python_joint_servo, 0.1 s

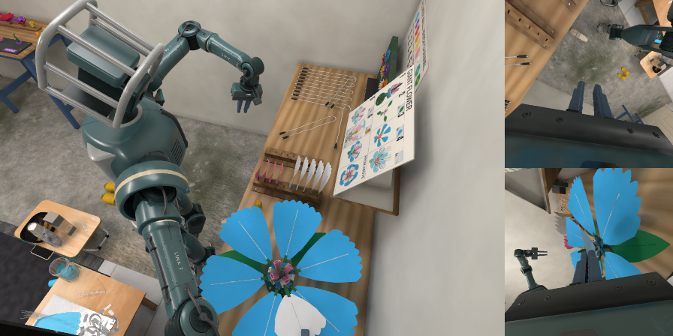R joints 60 88 -99 40 -6 98 -47, 309 -621 1034, 45 75 -49, -3 -53 -85, 2. L joints 103 38 -101 102 -74 99 -37, 412 182 1098, -20 16 -97, -96 15 22, 17. Torso joints 489. Base. Camera 180 -656 1877, 18 56 -81, 94 -34 -3
right.servo_j([1.055, 1.544, -1.726, 0.692, -0.104, 1.707, -0.824])
right.gripper.move(0.002)
left.servo_j([1.802, 0.670, -1.758, 1.788, -1.296, 1.726, -0.642])
left.gripper.move(0.017)
torso.move(0.489)
base.move(0.000, 0.000, 0.000)

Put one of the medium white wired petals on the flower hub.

right.servo_j([1.050, 1.558, -1.728, 0.732, -0.101, 1.680, -0.827])
right.gripper.move(0.000)
